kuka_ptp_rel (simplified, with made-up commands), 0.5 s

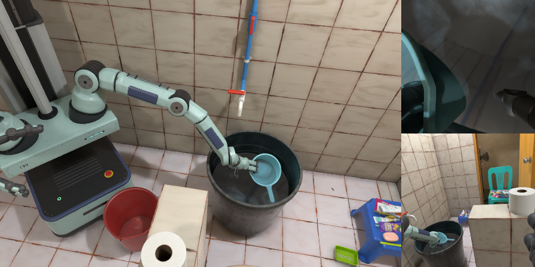R joints -11 0 -15 120 60 61 -33, 559 -104 991, 50 85 -19, 82 -53 -21, 152, tips 0 -92 177, 15 90 178, -15 90 178. L joints 45 82 2 46 109 -43 -106, 567 784 250, 1 57 -82, -73 -56 -39, 67, tips 0 46 177, 15 -44 178, -15 -44 178. Torso joints 202. Camera 1227 -21 1644, -54 40 -74, 58 82 1

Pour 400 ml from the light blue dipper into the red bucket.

L: PTP_REL {A1 0.04, A2 0.12, A3 -0.01, A4 -0.10, A5 -0.05, A6 0.05, A7 0.01}
L: GRIP(44.3)
L: SET_thumb({thumb_x 0.0, thumb_y -14.1, thumb_z 0.8})
L: SET_index({index_x 0.0, index_y 13.2, index_z 0.0})
L: SET_middle({middle_x 0.0, middle_y 13.8, middle_z 0.0})
